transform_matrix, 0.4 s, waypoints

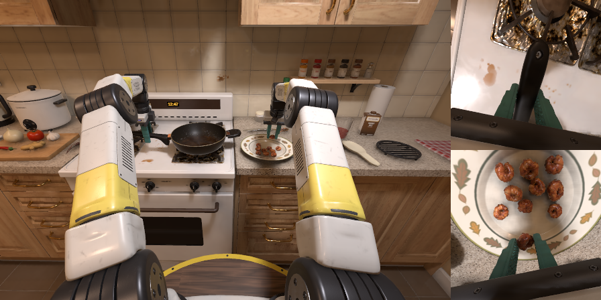R 878 -224 60, 35 -3 -94, 10 99 1, 29. L 799 373 84, 16 5 -99, 99 5 16, 29. Camera -43 2 516, 86 1 -51, 1 -100 0
right matrix: -0.932 0.102 0.347 0.878 0.098 0.995 -0.031 -0.224 -0.349 0.005 -0.937 0.060; gripper: 0.029
left matrix: -0.058 0.986 0.156 0.799 0.997 0.050 0.053 0.373 0.044 0.158 -0.986 0.084; gripper: 0.029

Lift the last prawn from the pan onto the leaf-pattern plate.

right matrix: -0.935 0.086 0.344 0.878 0.082 0.996 -0.027 -0.221 -0.345 0.003 -0.939 0.048; gripper: 0.025
left matrix: -0.058 0.986 0.155 0.799 0.998 0.051 0.045 0.373 0.036 0.158 -0.987 0.084; gripper: 0.025
